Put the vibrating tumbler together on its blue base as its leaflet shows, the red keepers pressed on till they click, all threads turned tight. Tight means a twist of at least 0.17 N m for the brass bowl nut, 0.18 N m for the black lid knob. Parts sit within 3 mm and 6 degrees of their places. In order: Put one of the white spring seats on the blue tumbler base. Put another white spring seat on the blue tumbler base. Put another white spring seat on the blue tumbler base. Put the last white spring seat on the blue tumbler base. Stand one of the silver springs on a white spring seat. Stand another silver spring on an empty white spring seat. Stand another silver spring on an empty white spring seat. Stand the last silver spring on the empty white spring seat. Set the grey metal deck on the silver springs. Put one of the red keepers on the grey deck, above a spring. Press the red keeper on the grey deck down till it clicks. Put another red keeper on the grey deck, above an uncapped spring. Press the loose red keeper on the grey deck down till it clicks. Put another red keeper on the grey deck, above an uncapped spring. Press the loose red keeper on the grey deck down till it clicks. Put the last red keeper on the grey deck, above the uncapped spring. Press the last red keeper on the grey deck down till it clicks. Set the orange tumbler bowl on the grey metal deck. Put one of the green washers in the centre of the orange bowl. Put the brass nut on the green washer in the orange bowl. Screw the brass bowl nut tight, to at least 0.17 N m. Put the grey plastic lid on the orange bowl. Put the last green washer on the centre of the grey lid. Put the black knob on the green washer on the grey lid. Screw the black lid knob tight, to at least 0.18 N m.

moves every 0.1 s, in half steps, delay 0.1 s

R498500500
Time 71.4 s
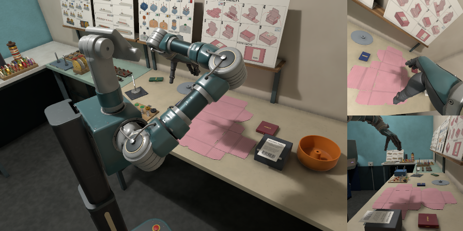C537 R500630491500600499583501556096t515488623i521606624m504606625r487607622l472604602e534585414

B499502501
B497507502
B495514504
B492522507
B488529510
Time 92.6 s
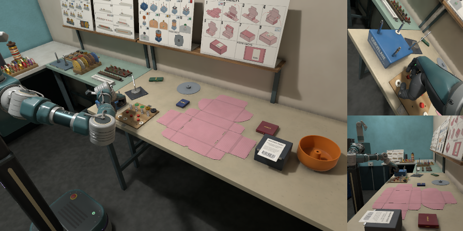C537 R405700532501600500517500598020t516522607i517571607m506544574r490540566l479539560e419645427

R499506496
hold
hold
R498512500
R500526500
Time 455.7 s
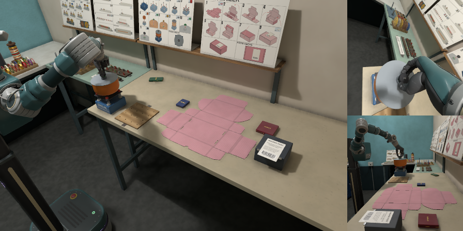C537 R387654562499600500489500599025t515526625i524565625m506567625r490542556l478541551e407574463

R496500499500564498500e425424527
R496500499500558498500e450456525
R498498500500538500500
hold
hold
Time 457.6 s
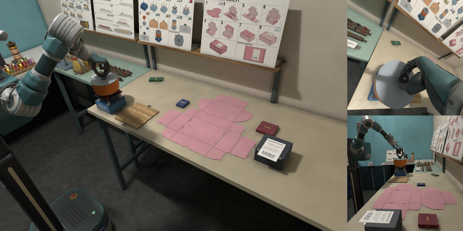C537 R388654562500600500583501556023t512527625i525563625m508567625r490543556l478542551e395566479

hold
R498498500500524500500e505514519
R500498500500562500500t509536485e507532548
R500498500500564500500
R498498500500536498500
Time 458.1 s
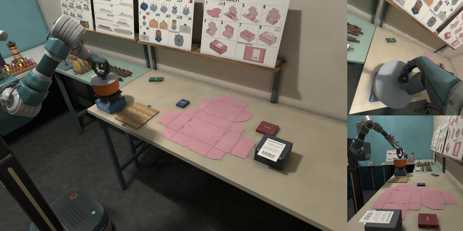C537 R388654562499600500595501532023t513527625i525563625m508567625r490543556l478542551e396570486

hold
Rt511536485m497479490
R498498500
R498498500500518500500
R498498500500544500500
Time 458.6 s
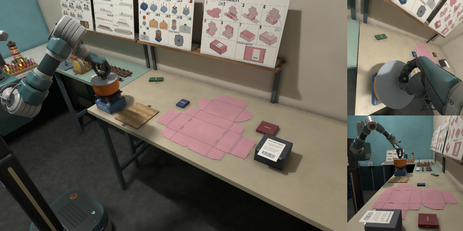C537 R388653562500600500597500523023t514527625i525563625m506567625r490543556l478542551e395570488

R498498500500546500500
hold
R498498500500508500500
Rt512537484
hold
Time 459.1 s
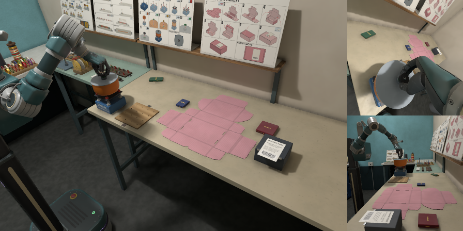C537 R388654562500600500600500500023t513527625i525563625m506567625r490543556l478542551e392570492

R498498500500518500500
R498498500500544500500e497520532
R498498500498546500500e503528533
R498498500498526500500
hold
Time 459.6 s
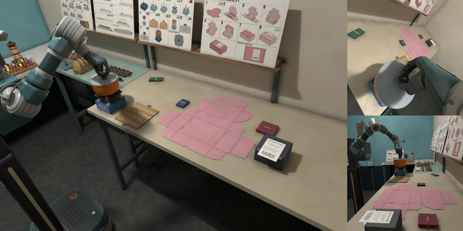C537 R388654562499600499597500477023t513527625i525563625m506568625r490543556l478542551e392574497

hold
Rt514537484i496486495m499478490
hold
R498498498500520498500
R498498498500546498500
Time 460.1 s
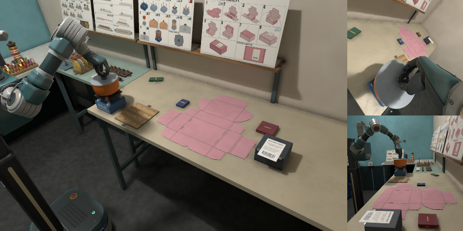C537 R388653562500600500596500473024t513527625i524563625m507567625r490543556l478542551e392574497

R498498498500548500500
R496498497500528500500
Rt515537484m498477489
hold
Rt515535485m499478490
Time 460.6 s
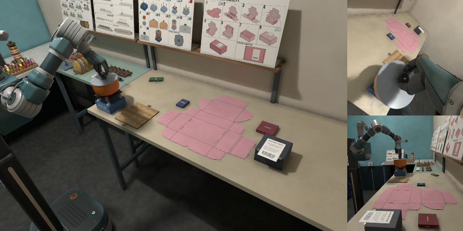C537 R388653562500600500589500453023t513527625i525563625m504567625r490543556l478542551e390575501

Rt508518495i498493498m501490496
Rt499500500i499500500m501501501
Rt500499500i500501500m501502501
Rt500499500i499502500m501503500
R496500499t501499500i500502500m501503500
Rt501498500i499502500m501504500
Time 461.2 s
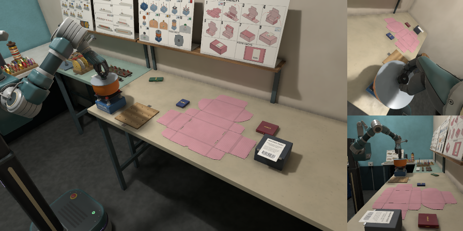C537 R388653562500600500588500453030t512523625i525566626m505570626r490543556l478542551e390575501

R498500500500476500500t502495500i499506500m501505500r500499502l500499501
R498500500500436500500t503496500m500502500r500498506l501498505
R498498498500410500500t502499500m500499500r500499505l501499504e534488444
R498498498500402500500i500501500r500499503l501499506
R496498499500402500500t500502500r500498504e547502428
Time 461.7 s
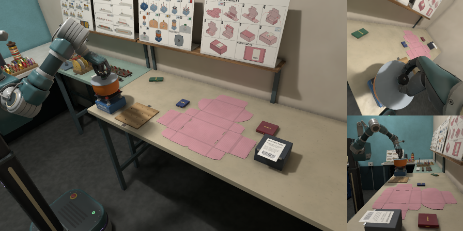C537 R389653562500600499600500506037t515520625i524572626m506572626r490541561l478540555e396573491

R496498501500402500500l501499504
R494498501502402500500r500499503l500500502e554524419
R494500499502402500500r500500502
R496500497502402500500l500500501e552542421
R498500498500402500500r500501501
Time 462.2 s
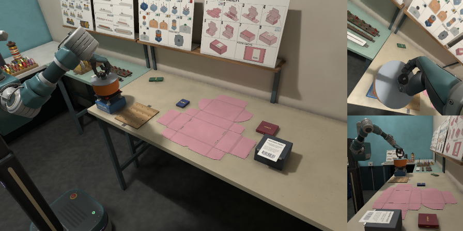C537 R388653562500600499558501581036t515521625i524572626m506572626r490539565l478539559e410580471

R498498500502426498500r500501501
R498498502502464500500
hold
hold
Rt500502500i500499500m500498500
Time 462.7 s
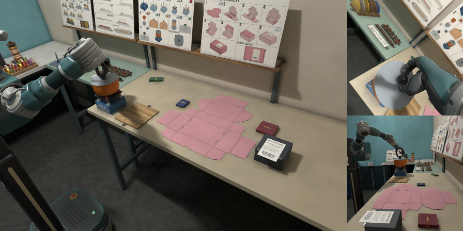C537 R388653562500600500528500596036t515521625i524572626m506572626r490540566l478539560e414585464

R498500498t500507500i500494500m500494500
R496500499
Rt500502500i500494500m500494500
R496500501t500500499i500494500m500499499
Rt501511497i499496499m500496498
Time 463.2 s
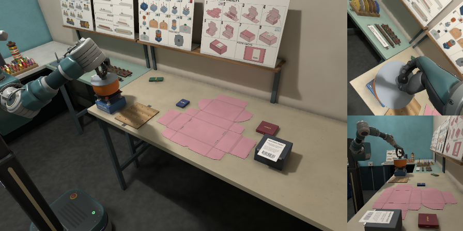C537 R388653562500600500529500596028t514523625i524566626m506567626r490540566l478539560e414585464

Rt503526493i498492497m500490496r500500497l501500498
Rt504536487i498487495m500485494l501500497
R498498500500506500500t503529491i498489496m500487495r500500497
R498498502500528500500t503527491r500500497l501500497
R498498502500546498500t504530489i497487496m499485494r500500497e478472527
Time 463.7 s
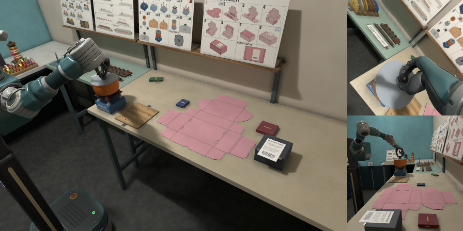C537 R388653562499600499536501593025t513526625i524565625m507567625r490540562l479539557e414584466

R498498502500538498500t506534487i497486495m499484493r500500497l501500498
Rt509537485i497484495m499482492r500500497l500500498
R500498500t511537485l500500498
Rt512537485r500501497l500500498
Rt509528490i498488496m498486494r500501499
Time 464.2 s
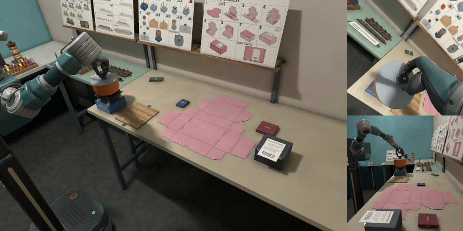C537 R388653562500600500551500586024t510526624i524564625m507566625r491540558l479539553e411581469

Rt503510498i499496499m499495499r500500501l500500501
Rt500499500i500501500m500501500
Rt500499500m501502500
Rt500499500i500502500m501503500
Rt500499500i500503500m500503500
R496500499500494500500t501496500i500505500m500505500r500500501l500500501
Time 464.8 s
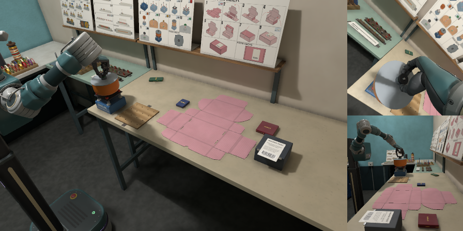C537 R388653562500600500551500586030t510523625i524567625m507569625r491540559l479539554e411581469

R494500499500468500500t503497500m499503500r500500503l500500502
R492500499500444500500t505498500i500503500r500500504
R494498499500454500500t504501500r499500504l500500502
R496498499r499500503l500500502
hold
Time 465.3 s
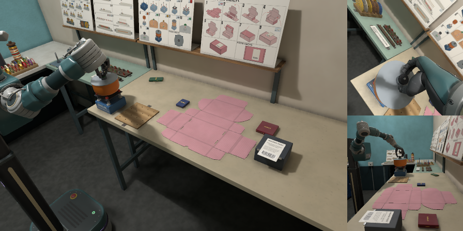C537 R387653562500600499524501597036t514521625i524571625m506572625r490540564l478539557e415586464

Rr500500502l501500502
Rt501504500i500497500m500497500l501500502
Rt501506500i500495500m500495500
Ri500495500m500495500l500500501
Rt500500499i500495500m500495500
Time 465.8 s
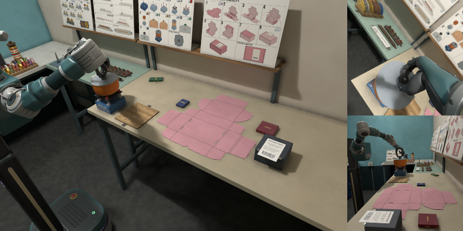C537 R387653562500600499524501597029t515524625i524567625m506568626r490540566l479539559e415586464

R496500501t500499500i500495500m500499500
Ri500495500
Ri500495500
Rt500503500i500499500m500498500
R498500500500504500500t501513497i499495498m500494498r500500499l500500499e498494500
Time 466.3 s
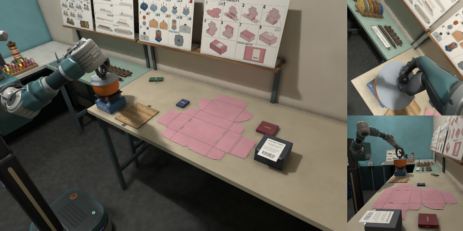C537 R387653562500600499524501597027t515522625i524562626m506567626r490540566l479539560e415586464

R498500500500522500500t502519495i498493497m500491497r500500497l501500497e490482511
R498498500500540500500t502521494i498491497m499490496
R498498500500532500500t503524493i498489496m499488495r500500497l501501497
R498498500500514498500t506527491i498488496m499486494r500500497l501500497
Rt509530489i498488495m499484493
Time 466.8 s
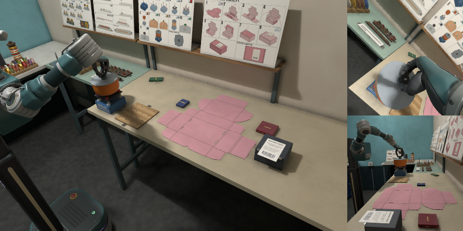C537 R387654562500600500543500590024t511525624i524560625m507567626r490540562l479540556e412582467

Rt510533488i497487495m499482493r500500497l500500498
R500498500500502500500t510534487i497486495m498481492r500500497l500500498
R500498500500508500500l500500498
R500498500500520500500t511534486i497486494r500501498l500501498
R500498500500520500500
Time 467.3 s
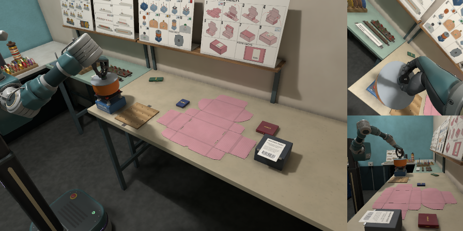C537 R387654562500600500548500588023t510526624i524559625m506567626r490540558l479540552e411582469

R500498500500512500500
Rt514535486m500481491r500501499l500501499
R500498498
Rt515534488i498488495m499481492
Rt507517496i499494498m499491497
Rt500499500i499500500m499500500r500499501l500499501
Ri499501500m500501500
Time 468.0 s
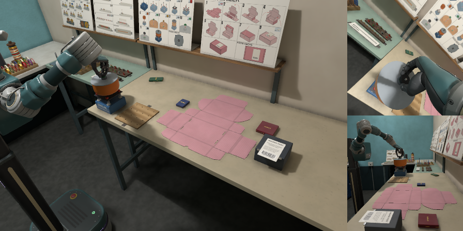C537 R387654562500600500551500586024t509525624i524559624m507568626r490541557l478541551e411581469

Rt500499500i499502500m499501500
Rt501499500i500502500m499502500
Rt501497500i500503500m500503500
R498492498t504493500i500512500m500508500r500500503l501500502
R498480498t505496501i500513500m500505500r500500504l500500502
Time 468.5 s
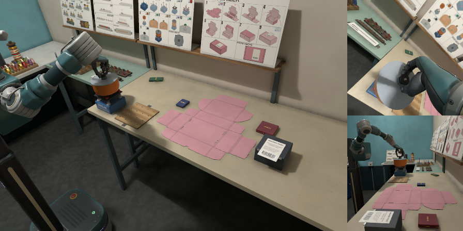C537 R387653562500600500552500585032t509521624i524564625m506571626r491540558l478540552e411581469

R501464496t505498500m500502499r500499504l501499505
R507452491t503501500i500503500r500500502l500499503e494486475
R524448475r500500502l500500503
R543452456t501501500r500500502l500500502
R559458442
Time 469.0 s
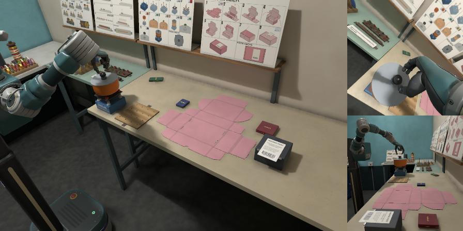C537 R391643559500600500552500585042t514518624i524575625m506575625r491540563l478539557e411579459

R568460437r499500502l500500502e515524413
R563464441
R552468447
R542476460r500501501
R533480468
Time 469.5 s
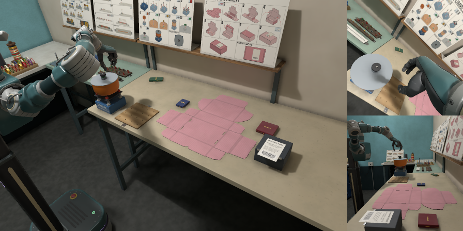C537 R408634544499600500552500585041t515519624i524575625m506575625r490540565l478539559e414586440

R519488481
R505494491
hold
hold
hold
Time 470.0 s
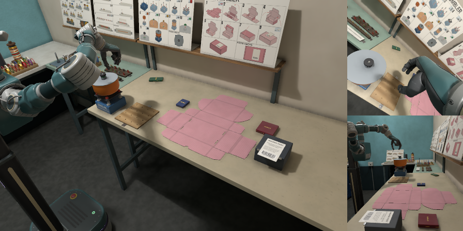C537 R412632541500600500552500585041t515519624i524575625m506575625r490541566l478539559e415588438

hold
hold
hold
hold
hold
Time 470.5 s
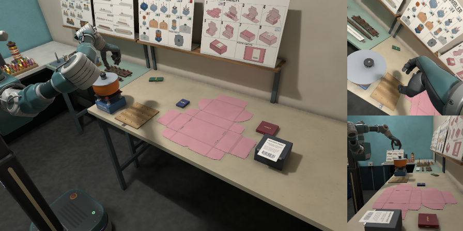C537 R412632541500600500552500585041t515519624i524575625m506575625r490541566l478539559e415588438

hold
hold
hold
hold
hold
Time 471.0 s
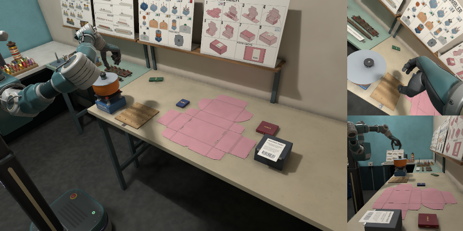C537 R412632541500600500552500585041t515519624i524575625m506575625r490541566l478539559e415588438

done
